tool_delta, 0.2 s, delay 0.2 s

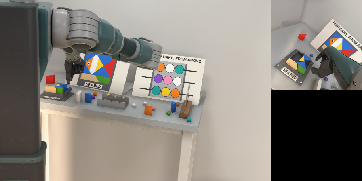R -255 531 1607, -10 99 3, 10 -2 100, 15, tips 15 26 124, 15 68 126, 6 45 71, -10 39 63, -22 39 57. Base. Camera 606, 2 33 94, 100 -6 0

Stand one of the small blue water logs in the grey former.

R427454493490519560499t500500500i500499500m500500503r500500503l500500502 B500500500
